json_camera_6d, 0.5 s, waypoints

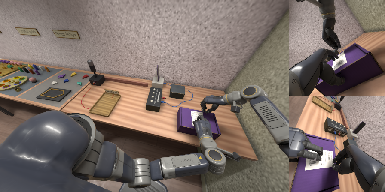R 387 93 616, 0 71 70, -72 -49 50, 0, tips 15 37 124, 21 53 126, 4 51 126, -12 51 121, -28 90 109. L 336 185 589, 14 20 97, -20 97 -17, 70, tips 15 -4 124, 24 -89 126, 6 -89 126, -10 -40 66, -22 -39 59. Base. Head 30 44. Camera 627, 0 -72 -70
{"right": {"position": [0.387, 0.093, 0.616], "rotation": [-0.699, 0.500, -0.511, -0.715, -0.491, 0.498], "gripper": 0.000, "thumb": [0.015, 0.037, 0.124], "index": [0.021, 0.053, 0.126], "middle": [0.004, 0.051, 0.126], "ring": [-0.012, 0.051, 0.121], "little": [-0.028, 0.090, 0.109]}, "left": {"position": [0.336, 0.185, 0.589], "rotation": [0.970, 0.168, -0.176, -0.198, 0.966, -0.169], "gripper": 0.070, "thumb": [0.015, -0.004, 0.124], "index": [0.024, -0.089, 0.126], "middle": [0.006, -0.089, 0.126], "ring": [-0.010, -0.040, 0.066], "little": [-0.022, -0.039, 0.059]}, "base": [0.000, 0.000, 0.000], "head": [0.524, 0.772]}

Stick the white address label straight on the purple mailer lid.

{"right": {"position": [0.387, 0.093, 0.616], "rotation": [-0.699, 0.500, -0.512, -0.715, -0.491, 0.498], "gripper": 0.000, "thumb": [0.015, 0.046, 0.123], "index": [0.020, 0.047, 0.125], "middle": [0.004, 0.049, 0.125], "ring": [-0.012, 0.051, 0.121], "little": [-0.028, 0.090, 0.109]}, "left": {"position": [0.337, 0.184, 0.591], "rotation": [0.970, 0.168, -0.177, -0.198, 0.966, -0.166], "gripper": 0.069, "thumb": [0.015, -0.005, 0.124], "index": [0.024, -0.089, 0.126], "middle": [0.006, -0.089, 0.126], "ring": [-0.010, -0.040, 0.066], "little": [-0.022, -0.039, 0.059]}, "base": [0.000, 0.000, 0.000], "head": [0.524, 0.772]}
